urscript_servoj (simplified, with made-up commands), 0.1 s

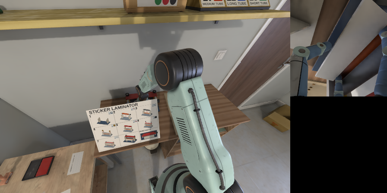R joints -9 35 104 -7 27 22, 527 75 64, 16 -2 -99, 98 -11 16, 116, tips 0 -24 147, 75 45 144, -75 44 144. Torso joints 312. Base. Camera 48 188 715, 67 -19 -72, -27 -96 0
servoj([-0.1599, 0.6179, 1.8157, -0.1283, 0.4694, 0.3783])
rq_move(46)
set_thumb([0.000, -0.024, 0.147])
set_index([0.075, 0.045, 0.144])
set_middle([-0.075, 0.044, 0.144])
set_torso([0.312])
set_base([0.000, 0.000, 0.0000])

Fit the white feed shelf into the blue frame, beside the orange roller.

servoj([-0.1626, 0.6120, 1.8282, -0.1329, 0.4658, 0.3849])
rq_move(36)
set_thumb([0.000, -0.041, 0.144])
set_index([0.079, 0.028, 0.145])
set_middle([-0.081, 0.029, 0.144])
